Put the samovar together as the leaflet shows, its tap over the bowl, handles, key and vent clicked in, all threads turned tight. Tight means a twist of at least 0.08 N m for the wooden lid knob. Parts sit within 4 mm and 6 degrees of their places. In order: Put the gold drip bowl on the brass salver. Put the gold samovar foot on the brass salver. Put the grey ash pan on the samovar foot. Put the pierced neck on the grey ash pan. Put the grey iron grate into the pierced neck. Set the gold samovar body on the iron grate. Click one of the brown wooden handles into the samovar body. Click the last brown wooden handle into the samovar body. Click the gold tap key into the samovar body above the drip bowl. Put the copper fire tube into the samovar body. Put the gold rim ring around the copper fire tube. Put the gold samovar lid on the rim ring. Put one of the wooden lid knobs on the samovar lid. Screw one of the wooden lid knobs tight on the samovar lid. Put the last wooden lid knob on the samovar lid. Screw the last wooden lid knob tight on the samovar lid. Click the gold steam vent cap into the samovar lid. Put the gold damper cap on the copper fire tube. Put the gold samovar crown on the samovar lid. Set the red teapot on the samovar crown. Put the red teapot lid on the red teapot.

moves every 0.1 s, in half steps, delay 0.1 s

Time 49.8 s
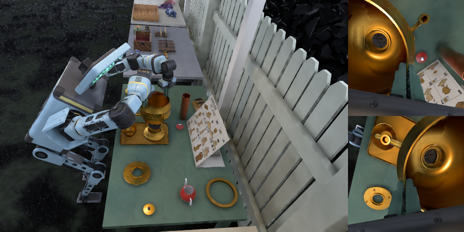C541 R477709516502600502577497564003e457664443 L509710543500600501577500564003e453677594

R495498490499506501500 L501498484e498498484
hold
L500494500
hold
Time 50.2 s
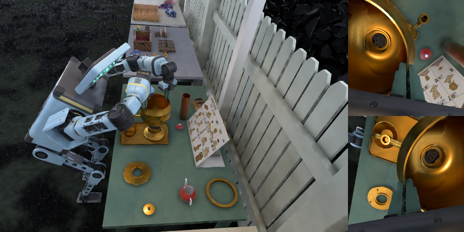C541 R477709514502600501579498561003e456664440 L510710540500600501579500561003e454677590

hold
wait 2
L497494500
L496494502
R497494500
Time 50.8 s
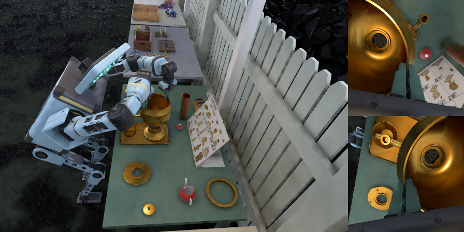C541 R477709514502600501579498561003e456664440 L510710540500600501579500561003e454677589

hold
hold
hold
R499518499 L500516500
R499540499501500501500 L500538500
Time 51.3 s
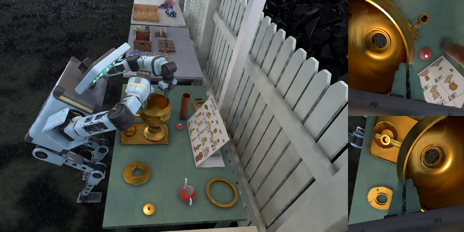C541 R476709514501600501579498561003e456664440 L509710540500600501579500561003e454677590

R500544497 L500544500
R500536497 L500536500
R497526500 L497526500500500500500
R497518500 L497518500
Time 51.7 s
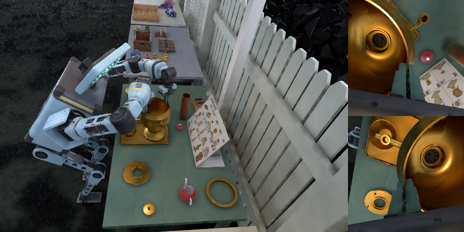C541 R477718514501600502579498561003e458668439 L510719540500600501579500561003e455682592

R497508500
L499500499
hold
hold
R500496500 L500496500
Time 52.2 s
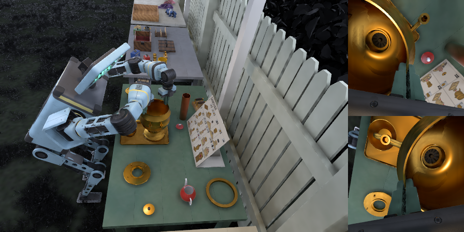C541 R477721514501600502579498561003e459669438 L509722540500600501579500561003e456683593

hold
hold
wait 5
R500500500500500500523 L500500500500500500523
hold
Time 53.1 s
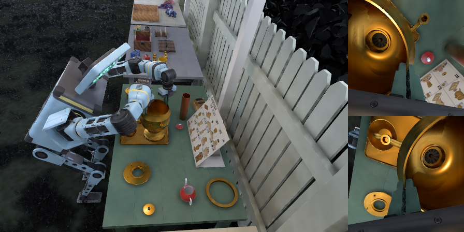C541 R477721514501600502579498561003e459669438 L509722540500600501579500561003e456683593

hold
hold
R499494499 L499494501
R498470496 L496466504
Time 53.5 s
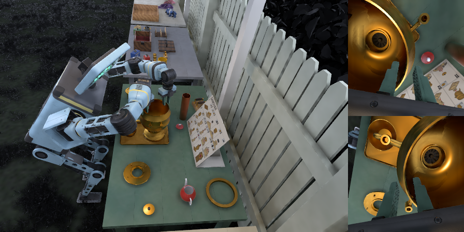C541 R477721514501600502579498561026e459669438 L510722540500600501579500561026e456683593

R499450483 L486442515500500500508
R504458443 L460448542
R510480405500500500490e475506419 L440470567500500500511
R512504388499500501500e469516405 L446492564e470488590
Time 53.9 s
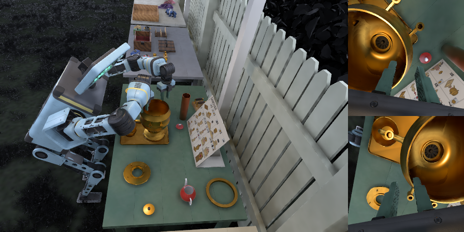C541 R477713508501600502579498561026e456667434 L505712544500600501579500561034e454679598

R512524385499500501489e466528405 L460504545e472482565
R509534385e463538408 L480506522e484488532
R509538385499500501500e459542412
R510538386e453542418
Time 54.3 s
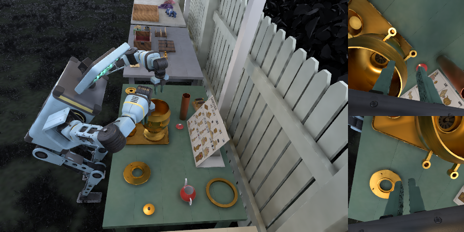C541 R479717483501600502579498561011e449673412 L497712555500600501579500561038e449676612

R512540388499500501489e449542425 L499500501
R511538392e448538435
R508534401 L500500500
R506524423
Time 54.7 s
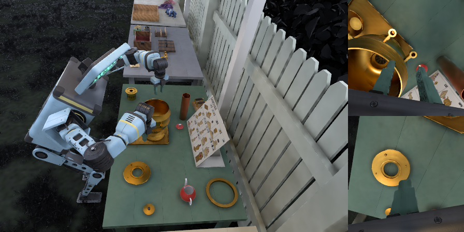C541 R481726458500600501579499561000e438683396 L496712555499600501579500561038e448677612

R504518446
R502508474
hold
R501500501
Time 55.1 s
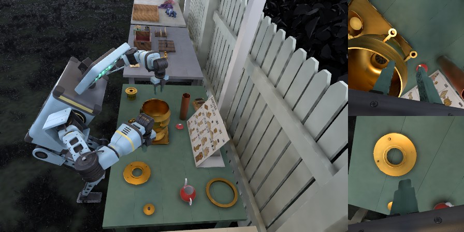C541 R482730446500600501579499561000e431687389 L496712555499600501579500561038e449676612

hold
hold
hold
hold
R503500500 L501500499
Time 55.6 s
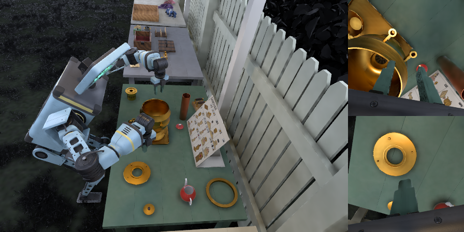C541 R482730446500600501579500561000e431687389 L496712555499600501579500561038e449676612

hold
hold
hold
B503502495
B512508482
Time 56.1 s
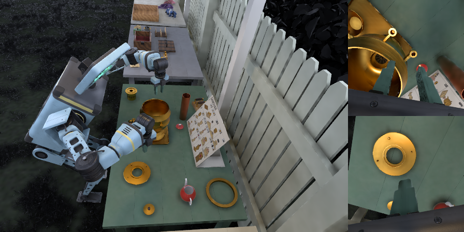C541 R483730446500600501579500561000e432687389 L497712555499600501579500561038e449676612

R501500501 B525514465
B536520451
B543524441
B547526435
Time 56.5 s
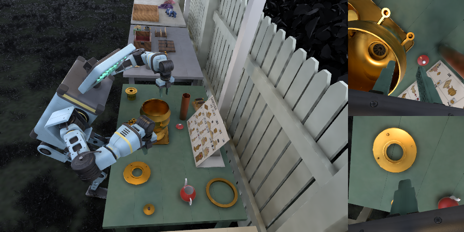C541 R483729442500600501583499555000e428687389 L505712549500600501583500555038e466676609

B546525435
B541523442
B533519453
B523513467
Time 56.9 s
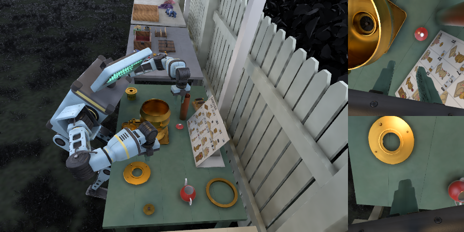C541 R487730430500600501593500536000e422687390 L531712530499600501593500536038e501676598

B511506484
hold
hold
hold
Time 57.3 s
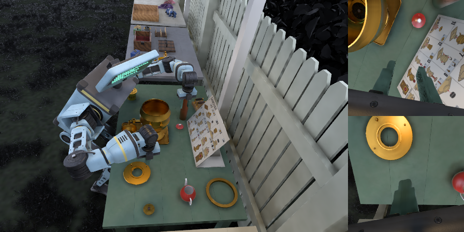C541 R487730426500600501595500530000e420687391 L538712523499600501595500530038e512676593

hold
hold
hold
hold
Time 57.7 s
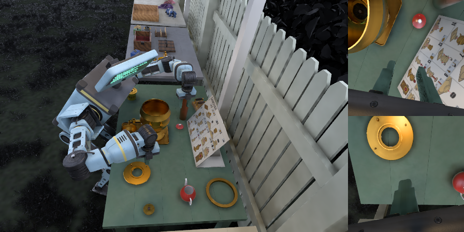C541 R487730426500600501595500530000e419687391 L537712523500600501595500530038e512676594

L509480520500492500500
L521464545500484500500
L535476574500476500500
L546504598500466500500e495504567
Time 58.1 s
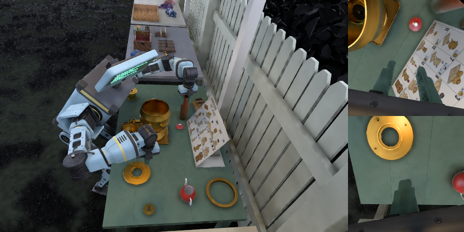C541 R487730426500600501595499530000e420687391 L540707530500600501592500538038e511675596

L552524606500448500500
L550530604500436500500
L550536607500440500500
L552538611500452500500e487520564
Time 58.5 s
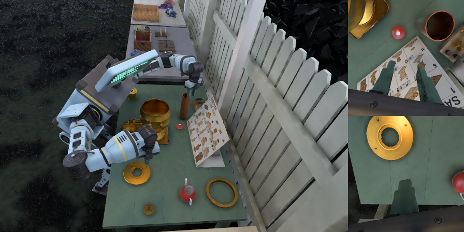C541 R487730426500600501595499530000e420687391 L552712553499600501570500571038e510678612

L552540611500458500500
L553538613501458499500
L552540611503458500500
L552540611500456500500e490520534
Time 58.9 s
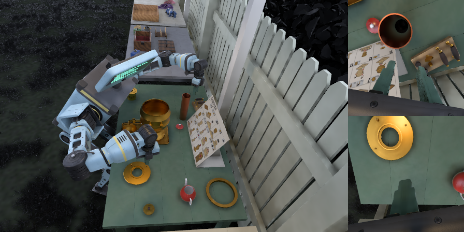C541 R487730426500600501595499530000e420687391 L562720574499600500546500589038e507684625

L552540609500444500500e488514527
L550540604501434499500
L546552598501440499500
L544566591501454499500
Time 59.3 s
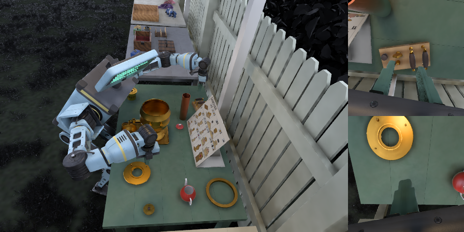C541 R487730426500600501595499530000e420687391 L574730601499600501501499600038e505688631

L537584578501464499500
L527594559501472499500
L517586535501480499500
L507562512501486499500e501520501
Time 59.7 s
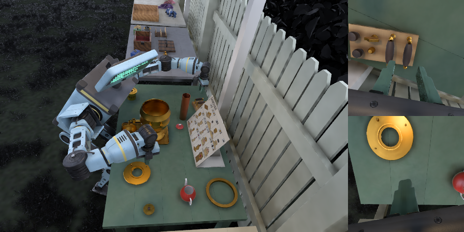C541 R487730426500600501595499530000e420687391 L581749617499600501475499597038e506696632

L501532501
hold
hold
hold
L499522499
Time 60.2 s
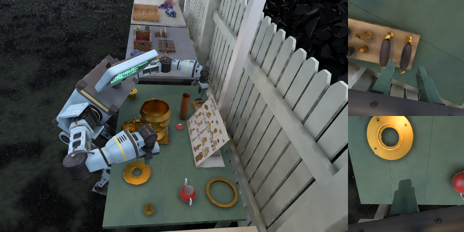C541 R487730426500600501595499530000e420687391 L582755617500600501470499596038e506699632

L499542499
L499550499
L500544497499500499500
L500536500
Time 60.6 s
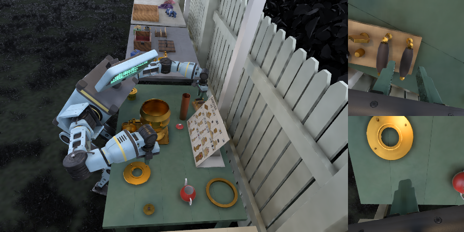C541 R487730426500600501595500530000e420687391 L582762617500600501471499596038e506703632

L499526501
L500514500
hold
hold
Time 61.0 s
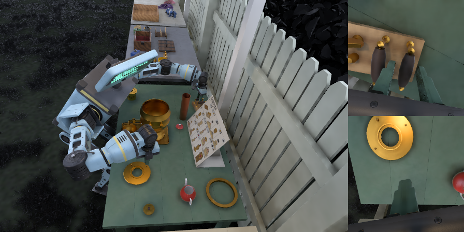C541 R487730426500600501595500530000e420687391 L581768617500600501471499596038e506705633

hold
L500500500500500500462
hold
hold
hold
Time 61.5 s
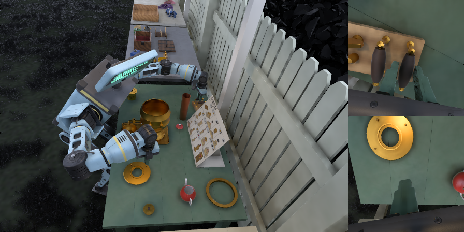C541 R487730426500600501595500530000e420687391 L582768617500600501471499596021e506705633

hold
hold
L500482500
L500450500
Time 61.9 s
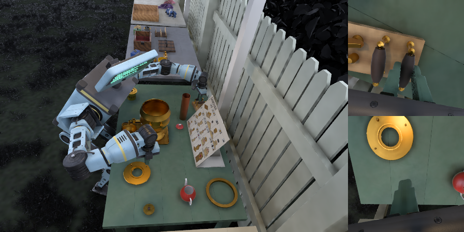C541 R487730426500600501595500530000e420687391 L581768617500600501471499596019e506705633

L500416497e496460502
L498392496e497448497
L494380492
L491376489
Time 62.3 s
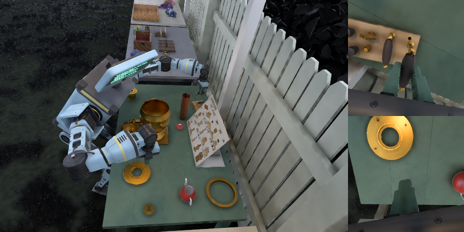C541 R487730426500600501595500530000e420687391 L581748616501600501470500596019e505698633

L485378481
L481380471
L472388460e494448486
L461398445e491448489
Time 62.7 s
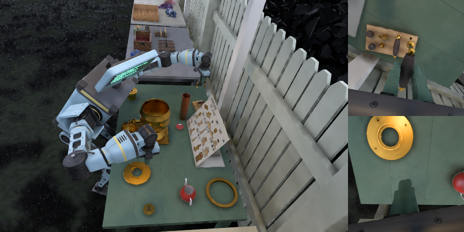C541 R487730426500600501595500530000e420687391 L578721611501600501470500595019e505687630

L450418431500502500500e487460499
L438442414500508500500
L432466403499510501500
L430482399499508501500
